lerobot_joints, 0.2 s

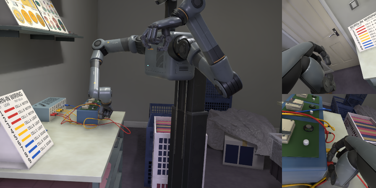R joints 68 64 -114 109 -112 80 37, 309 -329 852, 26 -22 -94, -78 -63 -7, 0, tips 13 38 106, 25 55 109, 6 45 64, -14 42 57. L joints -7 56 56 136 81 -99 12, 391 440 1297, 20 -2 -98, -97 11 -20, 10, tips 18 -28 107, 26 -65 109, 6 -44 75, -13 -40 67. Torso joints 769. Base. Camera 924 1380 1307, -46 -88 -16, -89 45 4
{"right_j1.pos": 67.6, "right_j2.pos": 64.3, "right_j3.pos": -114.0, "right_j4.pos": 109.2, "right_j5.pos": -111.9, "right_j6.pos": 80.5, "right_j7.pos": 37.0, "right_grip.pos": 0, "right_thumb_x.pos": 12.5, "right_thumb_y.pos": 37.6, "right_thumb_z.pos": 106.5, "right_index_x.pos": 24.6, "right_index_y.pos": 54.6, "right_index_z.pos": 109.4, "right_middle_x.pos": 5.6, "right_middle_y.pos": 44.7, "right_middle_z.pos": 63.7, "right_ring_x.pos": -13.5, "right_ring_y.pos": 42.5, "right_ring_z.pos": 57.1, "left_j1.pos": -7.3, "left_j2.pos": 56.4, "left_j3.pos": 56.4, "left_j4.pos": 136.3, "left_j5.pos": 80.9, "left_j6.pos": -98.9, "left_j7.pos": 12.5, "left_grip.pos": 11, "left_thumb_x.pos": 17.6, "left_thumb_y.pos": -27.7, "left_thumb_z.pos": 107.3, "left_index_x.pos": 25.6, "left_index_y.pos": -64.8, "left_index_z.pos": 108.7, "left_middle_x.pos": 5.6, "left_middle_y.pos": -43.9, "left_middle_z.pos": 74.6, "left_ring_x.pos": -13.1, "left_ring_y.pos": -39.7, "left_ring_z.pos": 66.9, "t1.pos": 769.1, "forward.pos": 0.0, "left.pos": 0.0, "turn_left.pos": 0.0}

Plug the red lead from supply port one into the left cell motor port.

{"right_j1.pos": 67.7, "right_j2.pos": 64.4, "right_j3.pos": -114.0, "right_j4.pos": 109.2, "right_j5.pos": -112.0, "right_j6.pos": 80.4, "right_j7.pos": 36.7, "right_grip.pos": 0, "right_thumb_x.pos": 16.5, "right_thumb_y.pos": 32.6, "right_thumb_z.pos": 107.5, "right_index_x.pos": 25.6, "right_index_y.pos": 59.6, "right_index_z.pos": 108.4, "right_middle_x.pos": 5.6, "right_middle_y.pos": 42.7, "right_middle_z.pos": 72.7, "right_ring_x.pos": -13.5, "right_ring_y.pos": 41.5, "right_ring_z.pos": 64.1, "left_j1.pos": -7.3, "left_j2.pos": 56.5, "left_j3.pos": 56.2, "left_j4.pos": 136.5, "left_j5.pos": 80.8, "left_j6.pos": -98.8, "left_j7.pos": 12.7, "left_grip.pos": 11, "left_thumb_x.pos": 17.3, "left_thumb_y.pos": -28.1, "left_thumb_z.pos": 106.7, "left_index_x.pos": 25.5, "left_index_y.pos": -65.3, "left_index_z.pos": 108.3, "left_middle_x.pos": 5.6, "left_middle_y.pos": -43.9, "left_middle_z.pos": 74.5, "left_ring_x.pos": -13.4, "left_ring_y.pos": -40.5, "left_ring_z.pos": 66.4, "t1.pos": 769.0, "forward.pos": 0.0, "left.pos": 0.0, "turn_left.pos": 0.0}
